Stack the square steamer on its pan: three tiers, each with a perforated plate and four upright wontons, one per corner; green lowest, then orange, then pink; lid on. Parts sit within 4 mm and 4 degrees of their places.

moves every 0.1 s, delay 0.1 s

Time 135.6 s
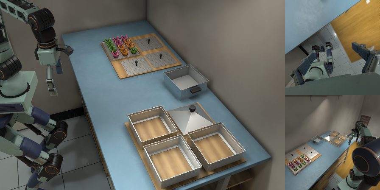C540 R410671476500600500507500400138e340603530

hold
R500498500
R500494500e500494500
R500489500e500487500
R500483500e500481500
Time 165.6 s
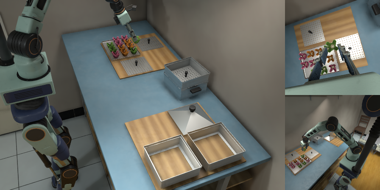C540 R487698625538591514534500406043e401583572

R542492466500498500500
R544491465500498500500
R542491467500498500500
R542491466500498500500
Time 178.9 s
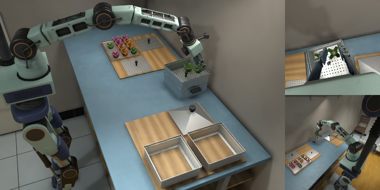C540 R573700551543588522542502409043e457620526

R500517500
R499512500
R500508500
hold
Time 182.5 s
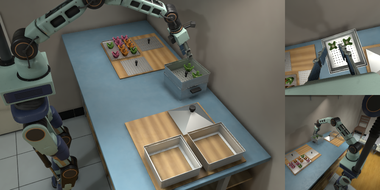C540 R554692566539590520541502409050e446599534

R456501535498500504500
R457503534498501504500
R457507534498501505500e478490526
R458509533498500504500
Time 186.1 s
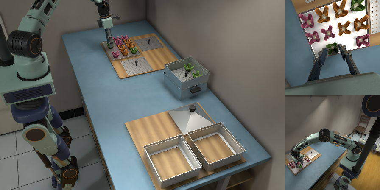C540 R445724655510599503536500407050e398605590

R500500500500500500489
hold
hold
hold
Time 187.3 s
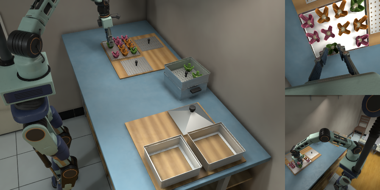C540 R445722654510599503536500407041e398605590

R512462488500499500500
R524465477
R533477468500499500500
R539485463
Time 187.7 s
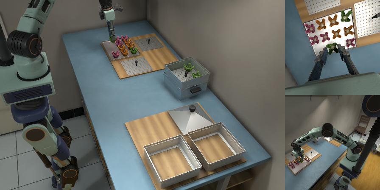C540 R452708647510599504537500407041e399595583

R539489463500499500500
R540490462499499500500e517491483
R539490463499499500500e516493484
R540490462499499500500e518494482
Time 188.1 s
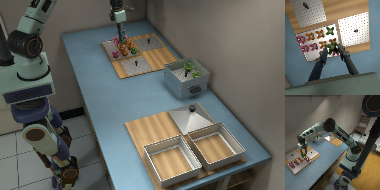C540 R469703630510599504539500408041e407589575

R539489463500499500500e519495481
R540489462500499500500e519496481
R539490463499499500500
R539490463499499500500
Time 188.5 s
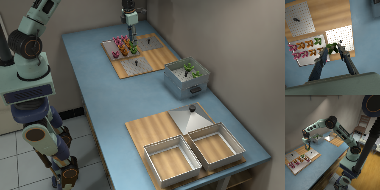C540 R487698613509599504540500408041e415587566

R539490463500499500500
R539490462500499500500
R540490462
R539491463500499499500
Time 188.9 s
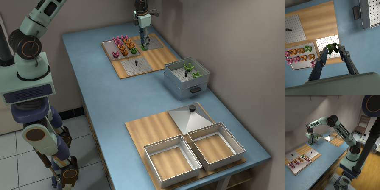C540 R504693597509600504542500409041e424587558

R540490462500498499500
R540489462
R540490462499499500500
R539493462
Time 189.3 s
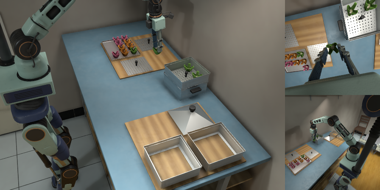C540 R519690582509599505543500410041e434591550

R540496461500499500500
R538502464
R535508467500499499500
R525513477
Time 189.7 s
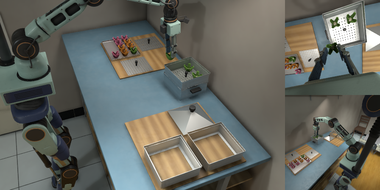C540 R537688563508600504545500411041e445602542

R514513488
R505508496
hold
hold
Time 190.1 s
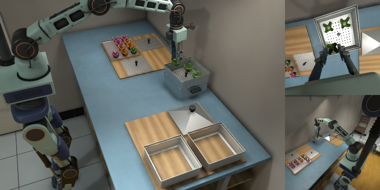C540 R542693558509600504546500411041e451610538

hold
hold
R501510501500500501500
R501521502
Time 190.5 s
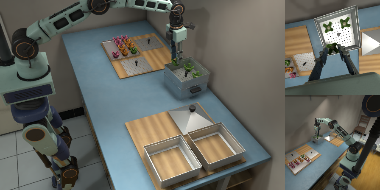C540 R542693558509599504545500411041e450610538

R502528501
R501528501501499500500
R500523500
R500519500500500500500
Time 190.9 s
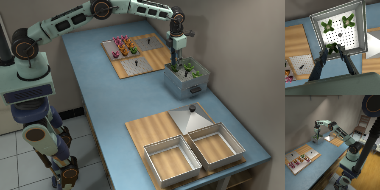C540 R543705559508600505546501411041e453615539

R500511500
R500507500
R500503500
hold
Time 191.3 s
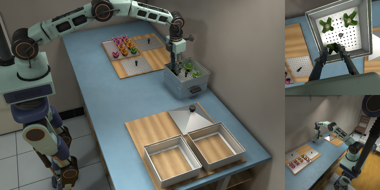C540 R543709559508600505546501411041e453617539

hold
hold
R500501500500500500504
hold
hold
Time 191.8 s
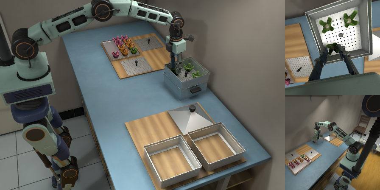C540 R543709559508600505546501411044e453617539

hold
R500493500
R500484500500500500504
R499472501
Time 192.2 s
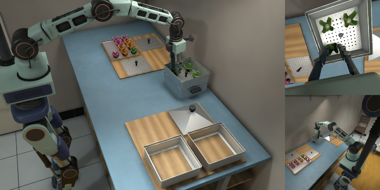C540 R543709559508600505546501411045e453617539

R496467504500498500500
R489471513500494500500
R481480524501489500500
R475490532501486500500
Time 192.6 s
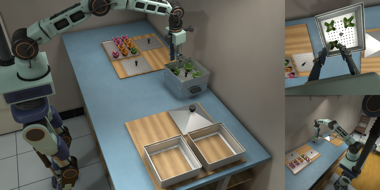C540 R541696561508600506550501413049e450610539

R471497537501483499500
R470502539501483499500e483481515
R469506541502482500500e484486515
R469510539502482500500e487490512
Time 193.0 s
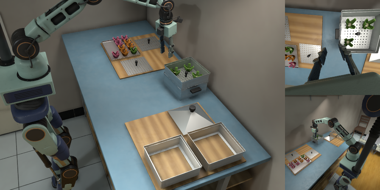C540 R529694577508599509569501427049e443600545

R469514539502482499500
R469515539502483499500
R470515539501483499500
R469516540501482499500
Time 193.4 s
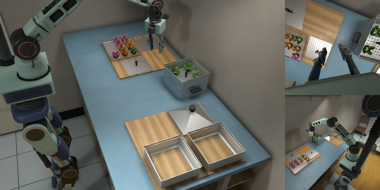C540 R518699592506599513584502446049e438596550

R469516540502482500500
R468516539502483500500
R470515538502483499500
R469515540502482499500
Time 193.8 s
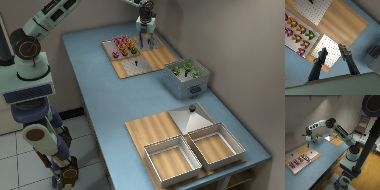C540 R504706610503599516595502470049e435597556

R470515539502483499500
R472517536502484499500
R475518532502486499500
R483517522501490500500
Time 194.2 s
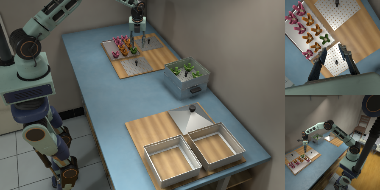C540 R490713629500598520600501498049e434601562

R491514512501495500500
R497508503
R500502500
hold
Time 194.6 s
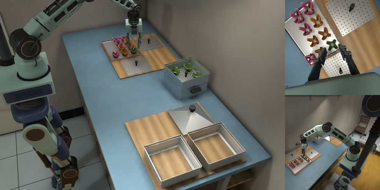C540 R485719635498598520600500508049e434606566

R500500500
hold
hold
R500505499
R500509499
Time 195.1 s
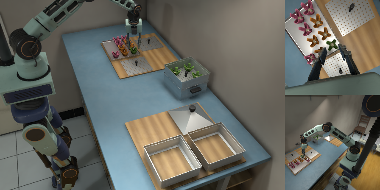C540 R485719635498598521600500508049e434606565

R500512499
R500510500
R500508500
R500504500
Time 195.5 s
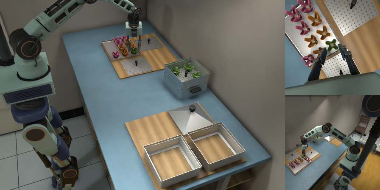C540 R485724635498598521600500508049e435608566

R500502500
hold
R500500500500500500492
hold
hold
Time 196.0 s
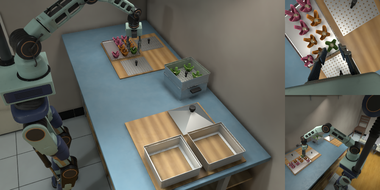C540 R485725635498598521600500508049e435608566

hold
hold
R500500500500500500497
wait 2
R500493500
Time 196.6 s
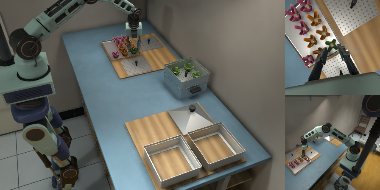C540 R485725635498598521600500508043e435608566

R500484499
R503472495500502500500
R508467488500504500500
R516469476500508500500
